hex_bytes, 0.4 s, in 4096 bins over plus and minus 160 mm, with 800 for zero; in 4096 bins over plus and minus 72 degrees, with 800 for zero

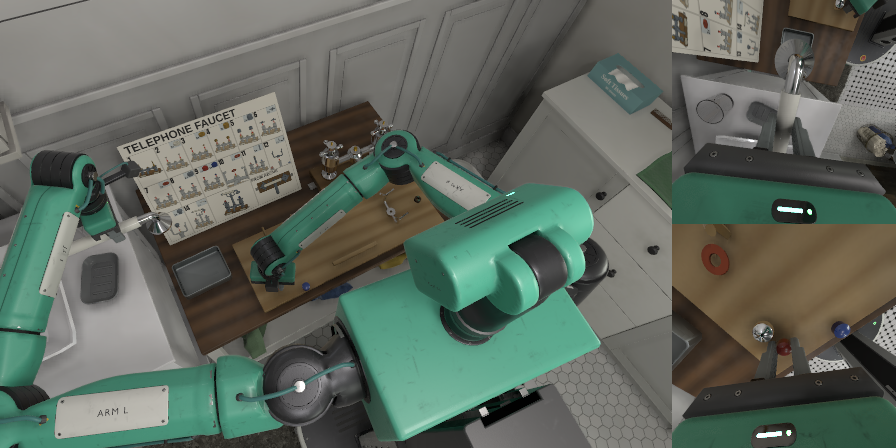R -95 1106 382, 0 100 -1, 100 0 -2, 20. L -405 799 387, 0 100 0, 49 0 -87, 23. Base. Camera 1141, 6 88 46, 100 -7 0

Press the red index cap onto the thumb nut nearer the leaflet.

85181E40E800800800FFF800800800800800800FFF800800800
